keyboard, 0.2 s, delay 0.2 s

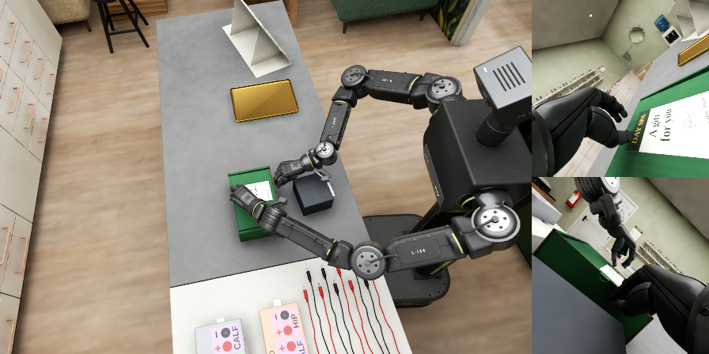R -2 1088 601, -53 83 -17, -79 -56 -25, 0, tips 13 34 104, 20 41 105, 5 41 105, -8 35 51, -18 34 46. L -138 1051 540, -38 85 37, 61 53 -59, 21, tips 13 -22 104, 20 -55 105, 5 -56 105, -8 -34 56, -18 -33 50. Base. Camera 1156, -4 86 50, 100 4 0

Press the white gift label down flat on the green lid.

L> d25 f1 w5 x1
